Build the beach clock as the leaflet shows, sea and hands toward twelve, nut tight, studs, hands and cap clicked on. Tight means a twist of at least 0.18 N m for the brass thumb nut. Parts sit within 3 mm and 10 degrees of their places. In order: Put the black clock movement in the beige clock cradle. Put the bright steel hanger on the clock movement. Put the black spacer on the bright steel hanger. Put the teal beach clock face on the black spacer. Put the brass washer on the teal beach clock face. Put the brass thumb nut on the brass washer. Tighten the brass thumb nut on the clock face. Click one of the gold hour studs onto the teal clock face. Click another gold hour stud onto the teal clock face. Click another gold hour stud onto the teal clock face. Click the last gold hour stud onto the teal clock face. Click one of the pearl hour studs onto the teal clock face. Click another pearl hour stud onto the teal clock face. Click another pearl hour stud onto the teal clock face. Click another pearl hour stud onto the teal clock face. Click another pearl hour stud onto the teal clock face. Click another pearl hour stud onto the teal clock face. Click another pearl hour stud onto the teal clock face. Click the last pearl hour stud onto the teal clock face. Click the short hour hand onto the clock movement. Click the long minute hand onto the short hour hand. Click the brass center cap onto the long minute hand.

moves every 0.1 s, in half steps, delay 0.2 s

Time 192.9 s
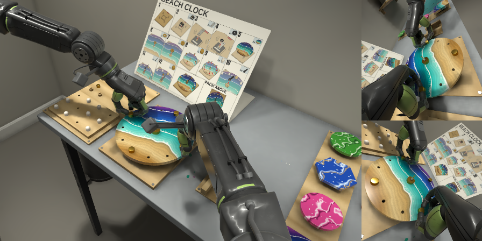C543 R510636367500600500489500599004t518533606i518560608m506544564r490541557l479541552e526578268 L472636395500600500401500516004t518467606i518441608m507455563r490458556l478458552e377572414

R499500496t501517491i504481487m500500499r499501499l500500499 L498504498t502482490i504518488m500500499
R499504496 L499508496
R498508498 L498510498r500500499l500500499
R501512496 L498512498t502482491
R501516496 L498516498
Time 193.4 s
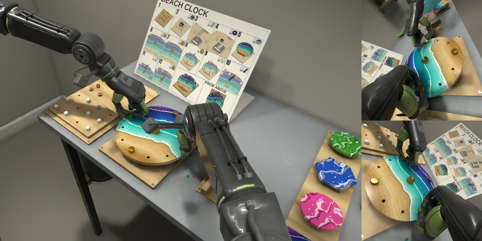C543 R510637367500600501489499599003t518534605i518560608m506545563r490542556l478541551e526578268 L472637395500600500401500516003t517466606i518441608m507455563r490457557l478458552e377573415

R501520496 L498520498
R501524496 L498522498
Rt502516493 Lt502482491i504518490
Rt502517492i504481488 L496522497
hold
